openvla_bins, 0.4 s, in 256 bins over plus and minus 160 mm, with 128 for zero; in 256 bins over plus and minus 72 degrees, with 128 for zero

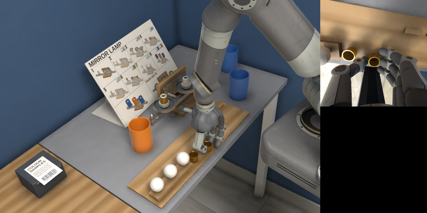R 168 134 1274, 11 76 64, 56 -58 59, 28, tips 0 -26 176, 30 23 177, 0 26 178, -30 23 177. Base. Camera 948, -9 -78 -62

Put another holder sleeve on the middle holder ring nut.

127 124 125 128 128 128 21 128 129 128 128 127 127 128 126 127 128 126 127 128 128 128
